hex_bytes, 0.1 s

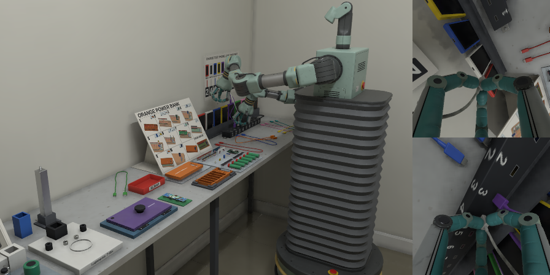R 199 635 2364, -34 91 21, -77 -40 50, 9, tips 0 -5 132, 14 9 133, -14 9 133. L 63 456 2199, -33 91 24, 77 41 -49, 7, tips 0 8 131, 12 -6 133, -12 -5 133. Base. Camera 679, 0 29 96, 100 0 0

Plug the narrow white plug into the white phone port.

7FB8217E6800800800F458008008008008008008008008008027FD804800800800F27800800800800800800800800800800800800
